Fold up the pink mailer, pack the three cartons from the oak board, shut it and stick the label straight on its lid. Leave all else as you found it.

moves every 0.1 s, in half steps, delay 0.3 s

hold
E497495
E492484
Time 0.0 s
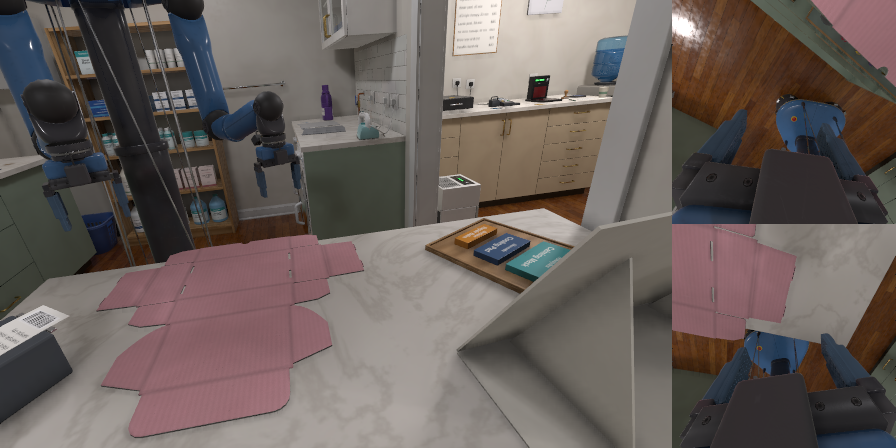C524 R368559409500600500417500445094e316525465 L450573481500600500417500445094e395530537

E488477
E490481
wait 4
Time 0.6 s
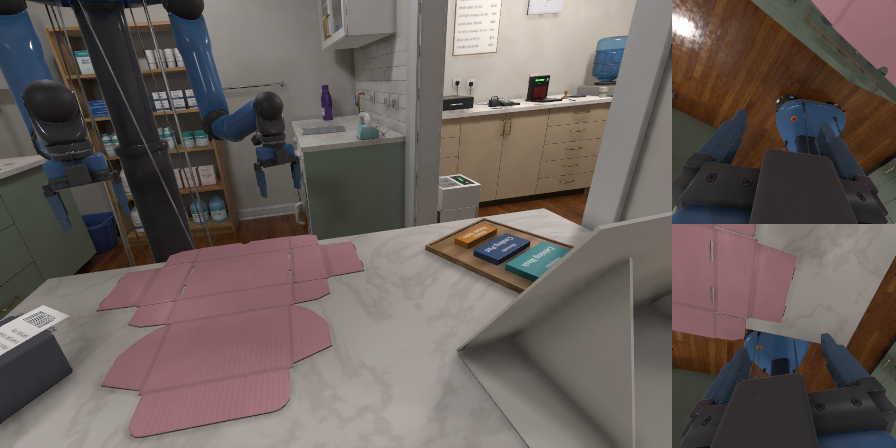C524 R368559410500600500417500445094e316525465 L450573481500600500417500445094e395530537

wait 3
B502504497
B506512493
B511520488
B516527483
B520534478
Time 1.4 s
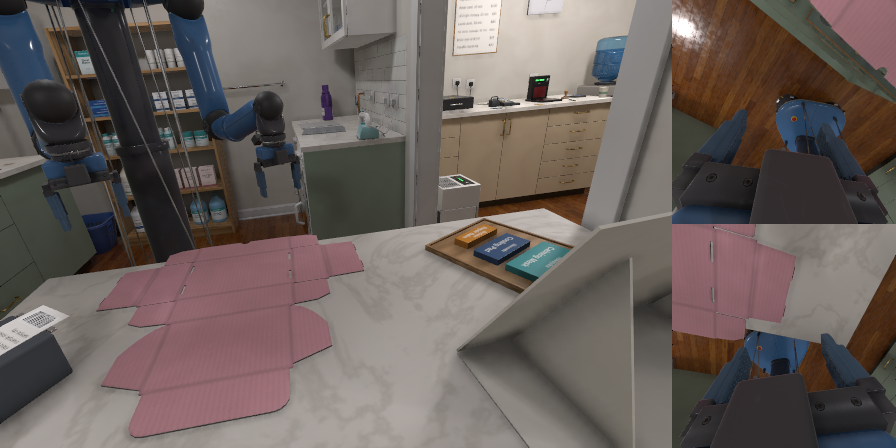C524 R368559409500600500416500446094e316525465 L450573480500600500416500446094e395530537

B523541474
B526546471
B529550468
B532553466
B533555464
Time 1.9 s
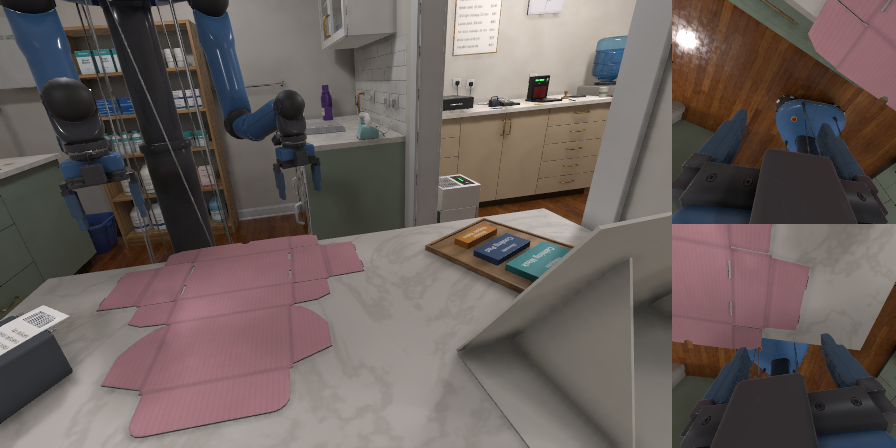C524 R379559408500600500412500452094e330525467 L467573472500600500412500452094e414530533

B534557463
B534558463
B534557463
B532554465
B530551467
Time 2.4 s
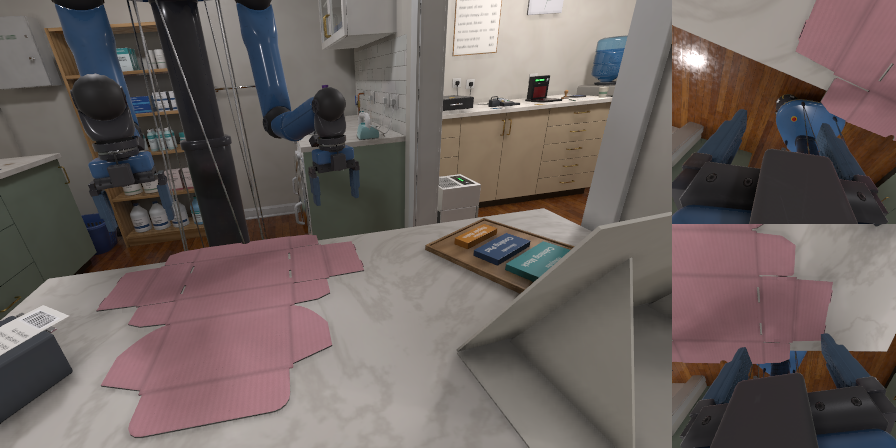C524 R397559402500600500406500465094e356525468 L493573453500600500406500465094e448530522

B528548469
B525543472
B521537477
B517530481
B513523485
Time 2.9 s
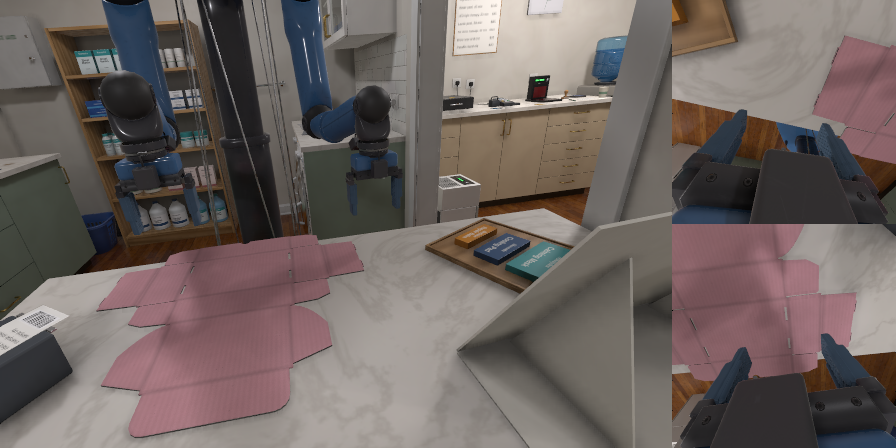C524 R414559394500600500402500478094e385525465 L516574431500600500402500478094e485530504

B508515490
B504507495
hold
hold
hold
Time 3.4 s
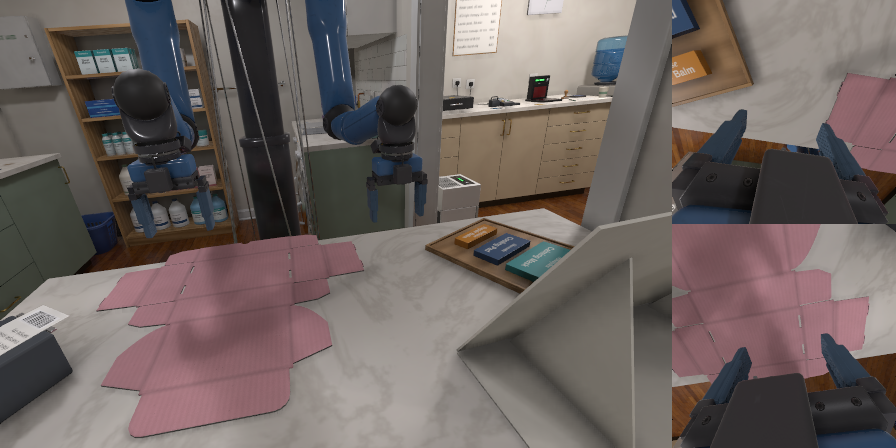C524 R420560390500600500401500483094e394525463 L524574423500600500401500483094e496530496

hold
hold
hold
hold
hold
